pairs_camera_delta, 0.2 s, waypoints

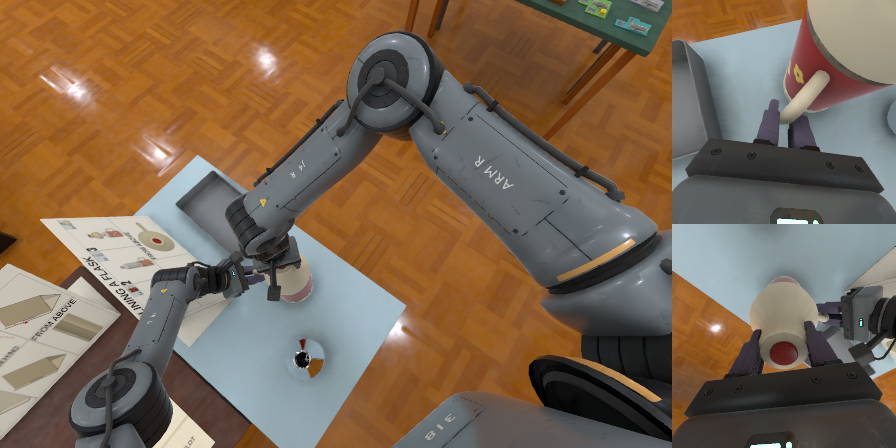R -127 101 765, 0 36 93, -96 25 -10, 56. L -221 146 920, 58 3 82, 42 85 -33, 17. Base. Camera 986, 0 -36 -93

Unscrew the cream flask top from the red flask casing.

R: position x=-1 y=+2 z=-1 rotation rx=+0.0 ry=-6.3 rz=-16.3 grip=-10 | L: position x=+0 y=+0 z=+0 rotation rx=+0.1 ry=+0.0 rz=+0.0 grip=-17 | base forward=+0 left=+0 turn_left=+0.0
